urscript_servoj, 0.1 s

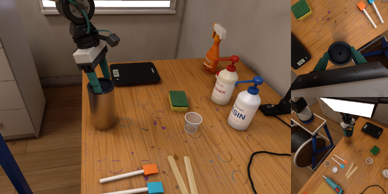R joints 81 22 113 -14 33 -136, 300 -606 179, -10 -23 -97, -92 40 0, 69. Camera -246 -596 559, 75 -21 -63, -21 -97 6
servoj([1.4057, 0.3917, 1.9736, -0.2514, 0.5777, -2.3731])
rq_move(96)

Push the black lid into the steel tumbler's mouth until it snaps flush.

servoj([1.4057, 0.4154, 1.9786, -0.2601, 0.5559, -2.3620])
